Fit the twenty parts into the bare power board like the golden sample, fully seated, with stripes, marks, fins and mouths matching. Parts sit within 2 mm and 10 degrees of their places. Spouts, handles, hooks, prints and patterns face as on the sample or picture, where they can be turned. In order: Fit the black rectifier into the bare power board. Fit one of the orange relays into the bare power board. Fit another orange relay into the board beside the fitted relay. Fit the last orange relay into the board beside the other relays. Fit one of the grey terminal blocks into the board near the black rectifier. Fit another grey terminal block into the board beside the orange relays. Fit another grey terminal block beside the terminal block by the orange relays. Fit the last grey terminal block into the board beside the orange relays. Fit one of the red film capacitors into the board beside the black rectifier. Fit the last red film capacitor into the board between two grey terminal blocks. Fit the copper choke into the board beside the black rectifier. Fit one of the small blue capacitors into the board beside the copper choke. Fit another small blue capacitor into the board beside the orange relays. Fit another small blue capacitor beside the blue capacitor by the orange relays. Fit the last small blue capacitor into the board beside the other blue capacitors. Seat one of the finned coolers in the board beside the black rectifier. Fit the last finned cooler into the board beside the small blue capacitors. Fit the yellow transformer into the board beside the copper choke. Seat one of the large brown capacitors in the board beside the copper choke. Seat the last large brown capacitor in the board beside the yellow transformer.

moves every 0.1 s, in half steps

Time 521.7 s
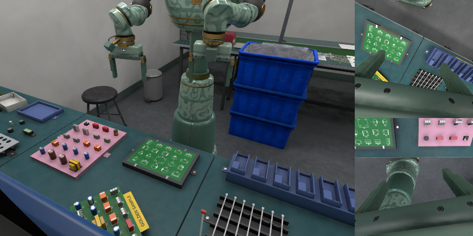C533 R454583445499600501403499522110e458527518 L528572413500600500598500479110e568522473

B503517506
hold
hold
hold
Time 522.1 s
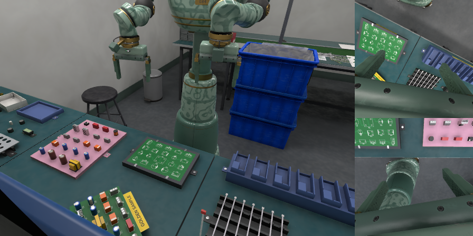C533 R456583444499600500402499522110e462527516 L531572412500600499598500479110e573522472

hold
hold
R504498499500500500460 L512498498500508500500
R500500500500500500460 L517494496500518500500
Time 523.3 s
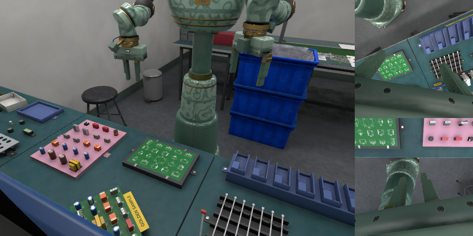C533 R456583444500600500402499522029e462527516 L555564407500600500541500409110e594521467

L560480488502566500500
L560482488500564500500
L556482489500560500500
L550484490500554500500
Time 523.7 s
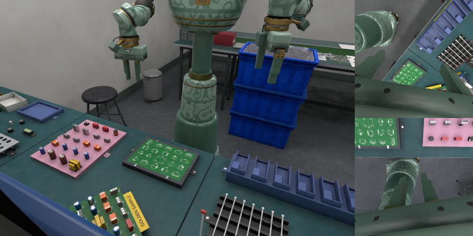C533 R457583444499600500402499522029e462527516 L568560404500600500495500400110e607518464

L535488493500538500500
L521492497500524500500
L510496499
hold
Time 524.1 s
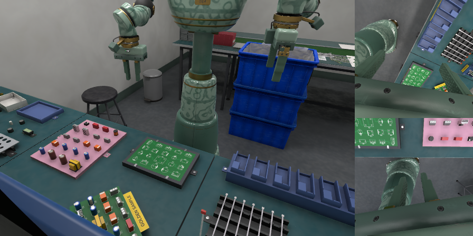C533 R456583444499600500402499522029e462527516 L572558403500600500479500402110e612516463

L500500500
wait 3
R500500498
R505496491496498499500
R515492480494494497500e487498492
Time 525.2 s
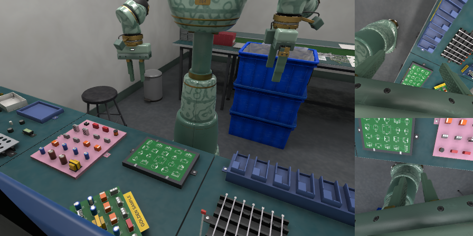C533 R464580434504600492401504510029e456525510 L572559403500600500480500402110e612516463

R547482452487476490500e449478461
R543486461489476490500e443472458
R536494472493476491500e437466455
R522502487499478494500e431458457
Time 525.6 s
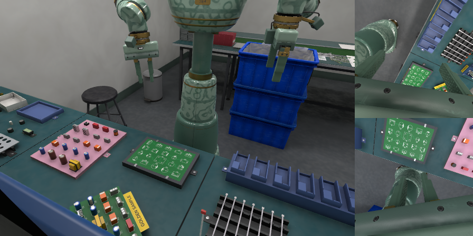C533 R473577425512598486401510491029e444519501 L572559403500600500480500402110e612516463

R502510500503482494500e429450458
R480518513506488497500e428444464
R454526524510494497500e428438468
R429528531512502500500e428434476
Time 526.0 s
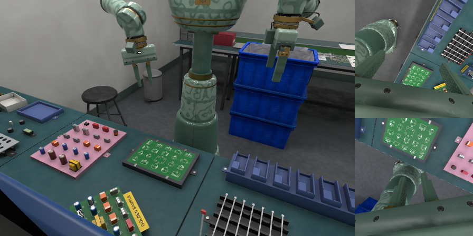C533 R469581427515599492402513483029e428508493 L572559403500600500480500402110e612516463

R404526536514510502500e432430483
R386522539514518504500e435428491
R371516543513524506500e440430498
R363510546511528508500e445432507
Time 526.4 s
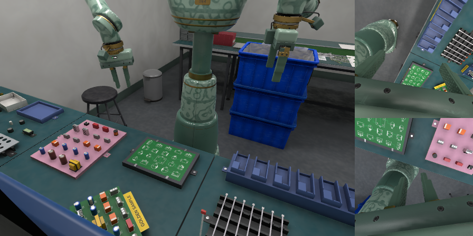C533 R449586434512599499401512494029e414492491 L572559403500600500480500402110e612516463

R363502544507532507500e452436512
R367496545505534509500e459442517
R377492546503534508500e465450520
R389490544501532508500e469456522
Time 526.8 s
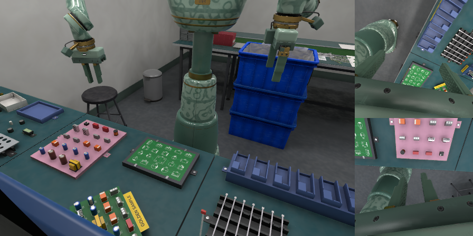C533 R416586446505600501403505522029e404479495 L572559403500600500480500402110e612516463

R402488539501528508500e475464519
R421488536499524506500e482470518
R438490528499520504500e488478515
R457494521499514504500e493486509
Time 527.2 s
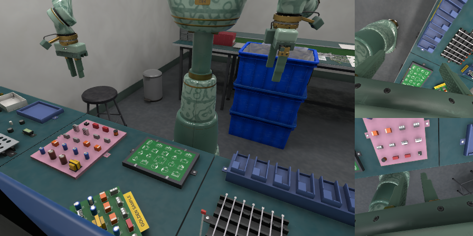C533 R398583454501600500409501541029e400472499 L572558403500600500480500402110e612516463

R478496511500508502500
hold
hold
L502500500
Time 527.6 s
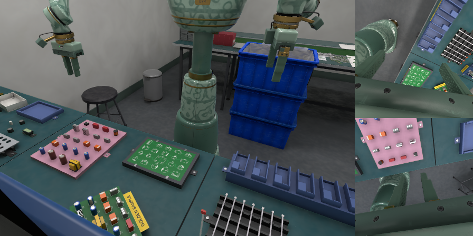C533 R395583455500600500410500544029e400472500 L572559403500600500480500402110e612516463

L512500498
L527498495
R502500502500498502500 L545498492
L558500490
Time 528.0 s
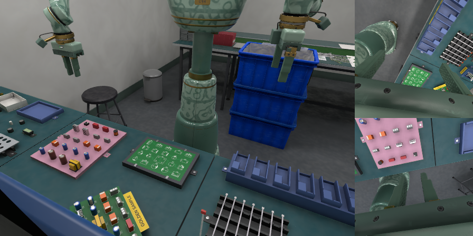C533 R395583455500600500410500544029e400472500 L576558402500600500480500402110e615515463

L550500490
L533498492
L517498496
hold
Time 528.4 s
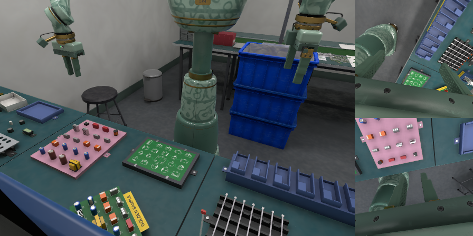C533 R395583455500600500410500543029e400472500 L586558400500600500480500402110e620513464

hold
hold
hold
hold
hold
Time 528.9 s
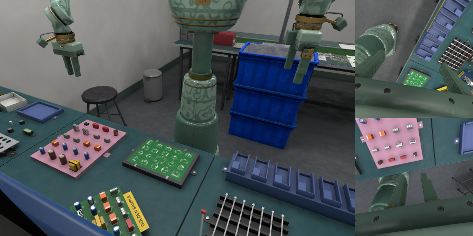C533 R395583455500600500410500543029e400472500 L586558400500600500480500402110e620513464

R500498502
Re498500502 Le496510499
R500498500
Re495506505 Le503512496
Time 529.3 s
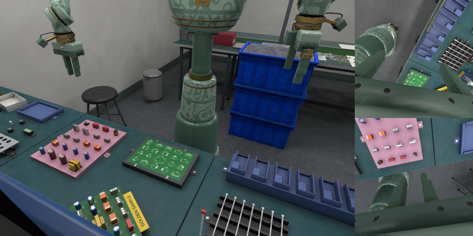C533 R395583455500600500410500543029e399472500 L586559400500600500480500402110e619514464

Re495506509 Le505512495
Re493508509 Le505514493
Re492508511 L500496500e507514491
R500498502e492510511 Le507516491
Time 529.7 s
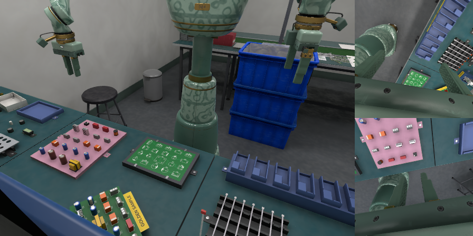C533 R395583455500600500410500543029e398473502 L586558400500600500480500402110e620517462

Re492510513 Le510518489
Re492512513 Le510518487
Re492516515 Le512518485
Re492516517 L500498500e514516484
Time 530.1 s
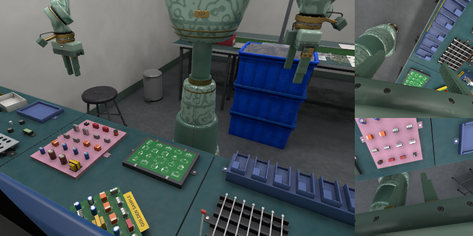C533 R395583455500600500410500543029e396476505 L586558400500600500480500402110e623521460

R500498500e494518517 Le517516482
Re493520519 Le519514480
R500498500e493524519 Le521512481
Re493524519 L500498500e521510479
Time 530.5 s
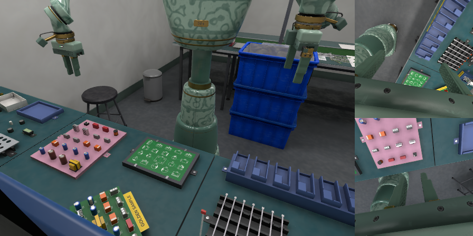C533 R395583455500600500410500543029e394480509 L586558401500600500480500402110e627525456

Re495526520 Le521510479
Re495528520 Le521508479
Re495528520 Le519506478
R498498502e495528520 Le517506480
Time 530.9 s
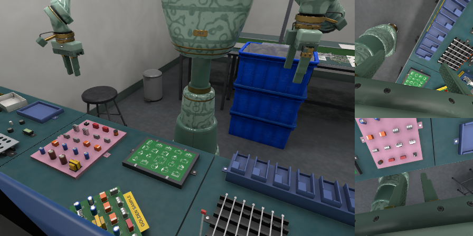C533 R395583455500600500410500543029e393486514 L586558400500600500480500402110e631527452

Re498528518 Le517506482
Re498530516 Le515506482
Re498532516 Le515506482
R500500500500500502500e498532516 Le515504482
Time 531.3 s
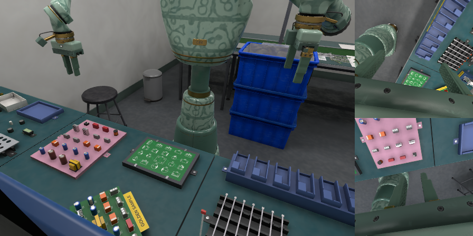C533 R395583455500600500410500543029e393493518 L586558401500600500480500402110e635528448

Re498534516 Le512504483
Re498532514 Le510506485
Re498532512 Le510506485
Re498536512 L500500500e508506485
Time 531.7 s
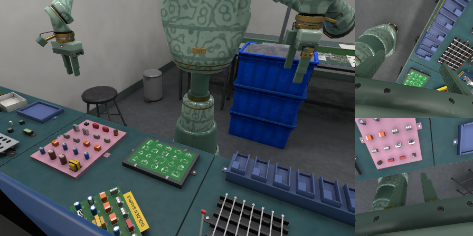C533 R395583455499600500410499543029e392500522 L586558401500600500480500402110e637529444

Re498536512 Le508506485
Re499536510 Le508506485
Re499540510 Le508506487
R500500502e499538510 Le506506487
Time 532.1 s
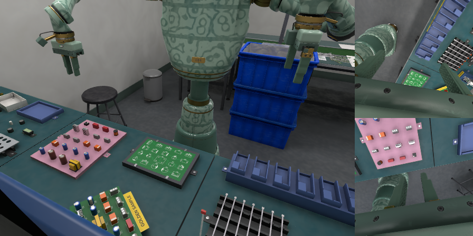C533 R395583455499600500410499543029e392508525 L586558401500600500480500402110e639531441

Re499536508 Le504506488
Re499532504 L500500500e503506490
Re500526502 Le503506492
R500500500e500524502 Le503506492
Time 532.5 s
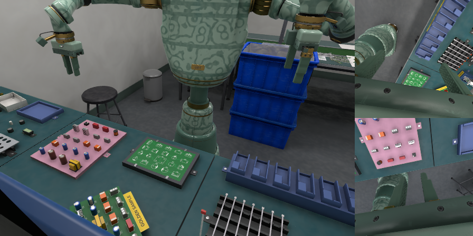C533 R395583455499600500410500543029e392515526 L586558401500600500480500402110e640532439

Re500522502 Le503504494
Re500518500 Le503504496
Re500514500 Le501504496
L500502500
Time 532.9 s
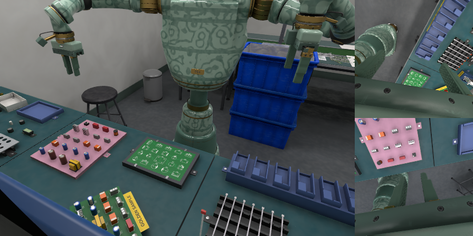C533 R395583455499600500410500543029e392519527 L586558401500600500480500402110e640533438

Re500510500 Le500502498
R500502500
hold
hold
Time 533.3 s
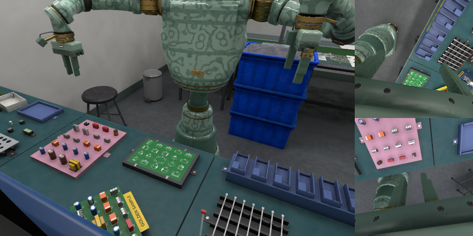C533 R395583455500600500410500543029e392521527 L586558400500600500480500402110e640533437

hold
hold
R500508500e500510498 L500508500e506496501
R502518500e500524498 L500518500e510496501
R502530500e500534498 L500528500e512504502
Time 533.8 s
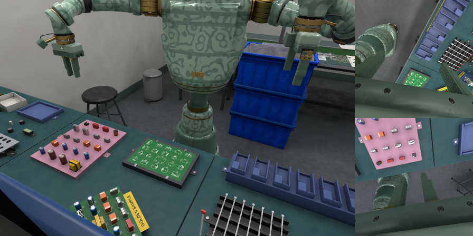C533 R395585455499600500410500543029e392523527 L586561400500600501480501402110e641532437

R500540500e498542498 L500538500e510514501
R500548500e498546498 L500548500e510524501
R500556502502500498500e498548498 L502556500e508532501
R500554500e498546498 L502554500e506536499
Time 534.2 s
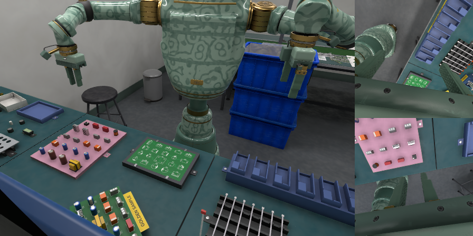C533 R395596455500600501410500543029e392533526 L586571400500600500480501402110e643537438

R502546500500500500500e500544500 L500546500e504534497
R502542500e500542502 L500540500e503532496
R500540500e500540500 L500540500e503534496
R500538500e500538500 L500538500e503534496
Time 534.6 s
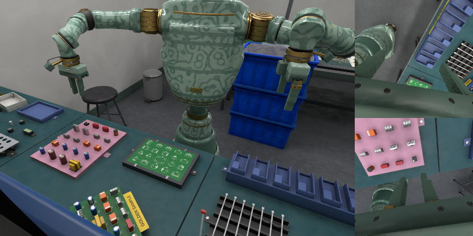C533 R395606455500600501410500543029e392542526 L586581400500600500480500402110e644545437

R500536500e500536500 L500536500e503530496
R500536502e500534500 L502536502e503530496
R500534502e500532500 L502534502e503530496
R500530500e500530500 L500530500e503528494
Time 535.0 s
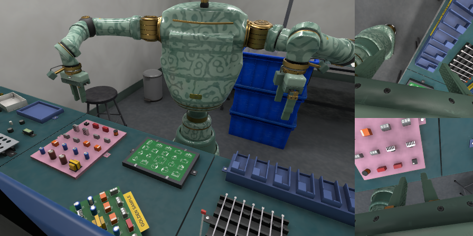C533 R395614455500600501410500543029e391550526 L586589400500600500480501402110e645552437

R500530500e500530500 L500530500e501526494
R500532500e500528500 L500530500e503528494
R502532500e500526500 L500532500e503528494
R502532502e500522500 L502532502e503528494
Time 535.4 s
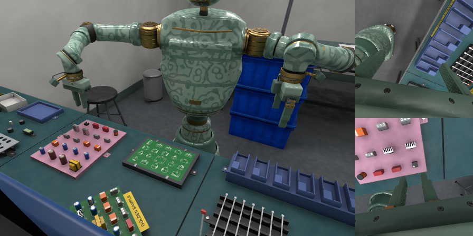C533 R395621455500600501410499543029e391556526 L585596400500600501480501402110e646558436

R500532502e500518500 L502532502e503530494
R500536502e500520498 L500534502e503532494
R500532500e500522500 L500532500e503532494
R500522500e502518502 L500522502e503528494
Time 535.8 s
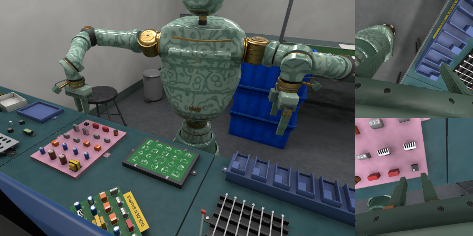C533 R395627455499600501410499543029e391561526 L586603400500600500480500402110e647565435

R500512502498500500500 L502510502
R502502502
L500498502
hold
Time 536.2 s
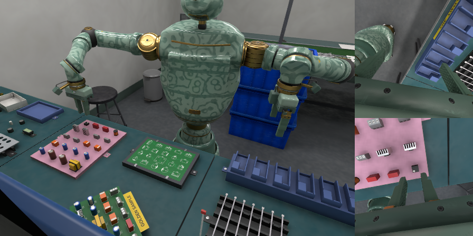C533 R395629455499600500410499543029e391561526 L586604400500600500480500402110e647567435

hold
R500502500
R498506502500502498500
R496518503
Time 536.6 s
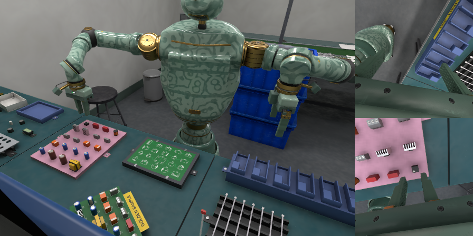C533 R395630455500600500410500544029e391561526 L586605400500600500480500402110e647567434

R496532503502502500500
R497544504502502500500
R500548502
R500544500
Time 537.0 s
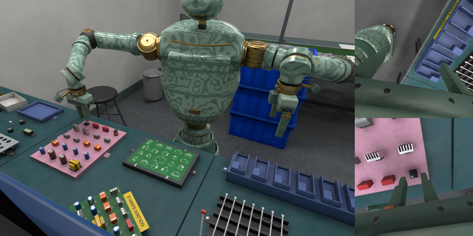C533 R394638456500600501411500545029e391563524 L586605400500600501480501402110e647567434

R500536500
R500522500
R500510502
hold
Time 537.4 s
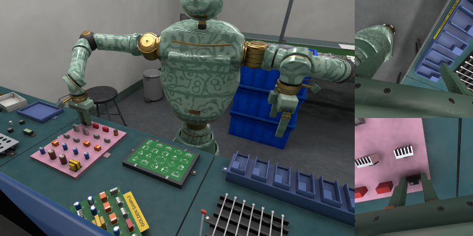C533 R394644456500600501410500545029e391565523 L586605400500600501480501402110e647567434

hold
R502500500500502500482
hold
hold
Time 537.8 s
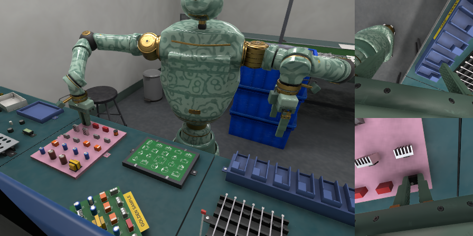C533 R394644456500600501411499545016e391565523 L586605400500600501480501402110e647567434

hold
R500496500
R500484502
R500470500
R509456495
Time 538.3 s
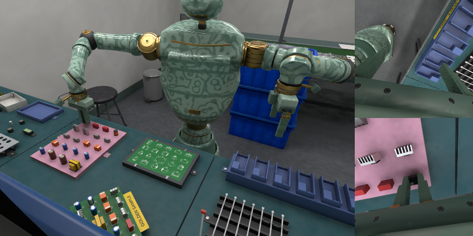C533 R394641456500600501411499545016e391564524 L586605400500600501480501402110e647567434

R522446487
R542450475
R561460464
R575478453
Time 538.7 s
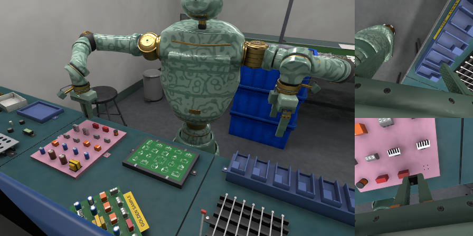C533 R403630451500600501411499545016e390566520 L586605400500600500480501402110e647567434

R582492446
R584500445
R586500447
R588500447498500500500
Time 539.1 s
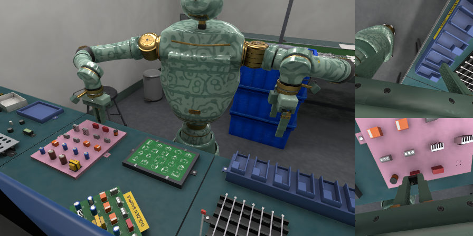C533 R421630438500600501411499545016e391580503 L586605400500600501480501402110e647567434

R586500447
R586500447
R586498447
R586498447
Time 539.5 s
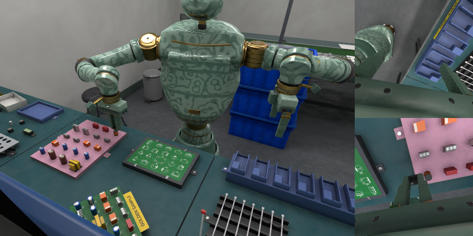C533 R440630426500600501411499545016e397587482 L586605400500600500480501402110e647567434

R585500449
R585500449e554514414
R586498447e559514419
R586498447e565508424
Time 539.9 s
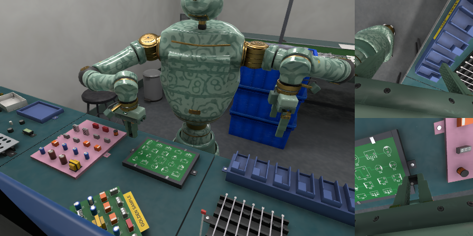C533 R458630414500600501411499545016e408589463 L586605400500600501480501402110e647567434

R585500449e568504428
R585500449498498500500e571502435
R586502447e577504440
R586506447e582506446
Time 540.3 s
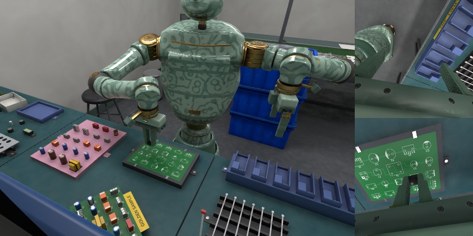C533 R477630402500600501411499545016e425590447 L586605400500600500480501402110e647567434

R585512449e585510455
R583514449e588510461
R579518450e589510467
R564518458e578510478
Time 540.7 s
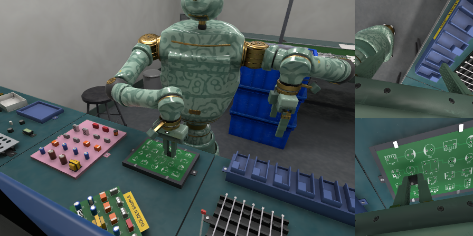C533 R496634391499600501411499545016e444591438 L586605400500600501480501402110e647567434

R548518470
R526514483498500498500
R509510493
hold
